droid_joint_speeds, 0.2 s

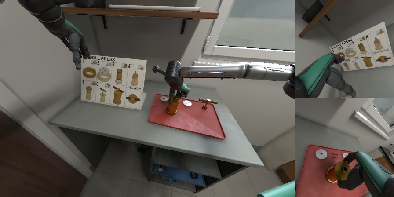R joints 121 49 -117 106 -113 91 -65, 544 -266 107, 1 1 -100, 51 -86 0, 60, tips 13 11 124, 24 86 126, 6 85 125, -10 40 62, -21 39 56. L joints 103 36 -60 91 63 -98 46, 587 139 318, 0 0 -100, -100 0 0, 96, tips 15 12 123, 21 -106 124, 4 -106 125, -12 -107 122, -28 -104 102. Torso joints 211. Base. Camera 159 -18 451, 76 -18 -63, -21 -98 4

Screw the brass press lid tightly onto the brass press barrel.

[-0.29, -0.58, 0.23, -0.88, 0.70, 0.86, 1.36, 0.53, 0.000, 0.000, 0.000, 0.000, 0.000, 0.000, 0.000, 0.000, 0.000, 0.000, 0.000, -0.006, 0.001, 0.000, -0.008, 0.00, 0.00, 0.00, 0.00, 0.00, 0.00, 0.00, 0.00, 0.000, 0.000, 0.000, 0.000, 0.000, 0.000, 0.000, 0.000, 0.000, 0.000, 0.000, 0.000, 0.000, 0.000, 0.000, 0.000, 0.000, 0.000, 0.00]
